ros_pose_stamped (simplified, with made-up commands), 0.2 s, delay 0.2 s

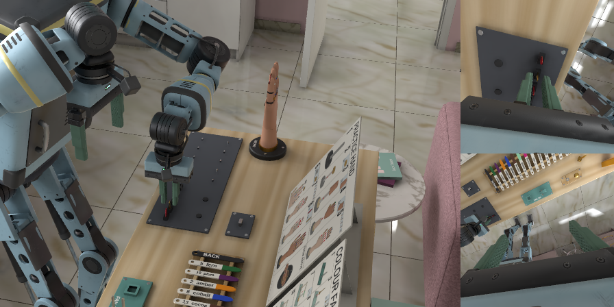R 401 -321 430, 0 0 -100, 0 -100 0, 110. L 360 14 38, 0 0 -100, -98 -19 0, 18. Base. Camera 1004 -1190 1100, -31 77 -56, 92 39 3
right_pose: {position: {x: 0.4008, y: -0.3213, z: 0.4297}, orientation: {x: -1.000, y: 0.000, z: 0.001, w: 0.001}}
right_gripper: {position: 0.1100}
left_pose: {position: {x: 0.3602, y: 0.0140, z: 0.0379}, orientation: {x: 0.771, y: -0.637, z: -0.001, w: 0.002}}
left_gripper: {position: 0.0181}
base: {forward: 0.0000, left: 0.0000, turn_left: 0.000}

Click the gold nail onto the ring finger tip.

right_pose: {position: {x: 0.4009, y: -0.3214, z: 0.4295}, orientation: {x: -1.000, y: 0.000, z: 0.001, w: 0.000}}
left_pose: {position: {x: 0.3602, y: 0.0140, z: 0.0378}, orientation: {x: 0.771, y: -0.637, z: 0.000, w: 0.001}}
left_gripper: {position: 0.0001}
base: {forward: -0.0002, left: 0.0002, turn_left: 0.000}
